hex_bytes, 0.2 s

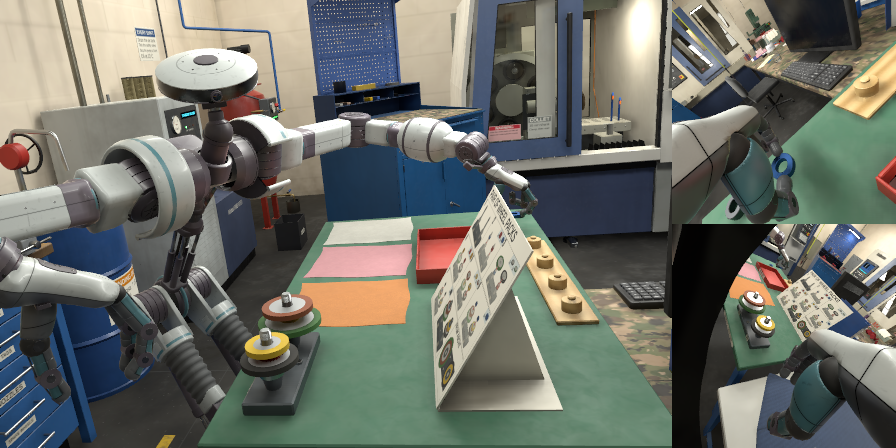R -328 320 581, 0 100 -1, 80 1 60, 58, tips 21 18 154, 30 97 155, 6 97 155. L 504 508 1643, 4 100 -1, -92 4 39, 19, tips 24 -31 133, 26 -85 135, 9 -56 79. Base. Camera 546, -3 28 96, 99 11 0

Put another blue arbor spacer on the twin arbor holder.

80080080080080080081780080080080080080080080080083E83B7A780280182CF6A800800800800800800800800800800800800
